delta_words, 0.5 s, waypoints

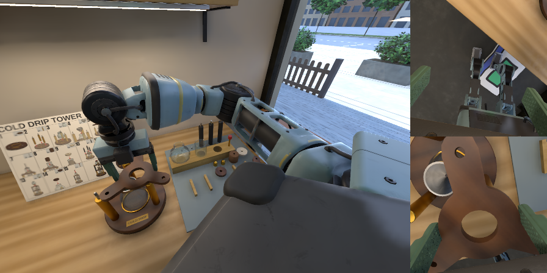R -195 333 266, 0 100 0, 94 0 34, 91. L -278 152 -61, 0 100 0, 64 0 77, 110. Base. Head -50 38. Camera 557, 0 62 79, 100 0 0

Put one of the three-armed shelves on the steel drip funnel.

R left 49 down 20 near 14 ccw 3 close 9 L right 0 E500499
